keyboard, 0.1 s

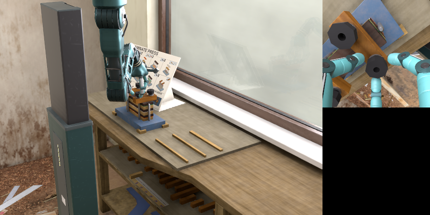R -117 729 2032, 0 100 0, -63 0 -78, 44, tips 0 -31 153, 26 15 152, -26 15 152. Base. Camera 926, 0 37 93, 100 0 0

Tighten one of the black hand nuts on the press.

> x6 thumb 0 5 0 index -4 -2 0 middle 4 -2 0
